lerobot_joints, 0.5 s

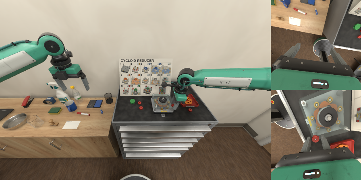R joints 115 51 -120 117 -81 74 157, 515 -251 88, 0 0 -100, 99 -13 0, 36. L joints 102 59 -80 112 103 -106 55, 510 305 237, 0 0 -100, 0 -100 0, 110. Torso joints 691. Base. Camera 140 -1 532, 76 -1 -65, -1 -100 0
{"right_j1.pos": 114.9, "right_j2.pos": 51.2, "right_j3.pos": -119.9, "right_j4.pos": 116.5, "right_j5.pos": -80.6, "right_j6.pos": 74.1, "right_j7.pos": 157.5, "right_grip.pos": 33, "left_j1.pos": 102.1, "left_j2.pos": 59.3, "left_j3.pos": -80.5, "left_j4.pos": 111.7, "left_j5.pos": 103.5, "left_j6.pos": -105.9, "left_j7.pos": 54.9, "left_grip.pos": 100, "t1.pos": 691.2, "forward.pos": 0.0, "left.pos": 0.0, "turn_left.pos": 0.0}

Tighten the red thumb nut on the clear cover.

{"right_j1.pos": 112.9, "right_j2.pos": 52.1, "right_j3.pos": -116.9, "right_j4.pos": 116.6, "right_j5.pos": -81.3, "right_j6.pos": 75.9, "right_j7.pos": 94.4, "right_grip.pos": 33, "left_j1.pos": 102.2, "left_j2.pos": 59.2, "left_j3.pos": -80.4, "left_j4.pos": 111.6, "left_j5.pos": 103.6, "left_j6.pos": -106.1, "left_j7.pos": 54.9, "left_grip.pos": 100, "t1.pos": 689.4, "forward.pos": 0.0, "left.pos": 0.0, "turn_left.pos": 0.0}
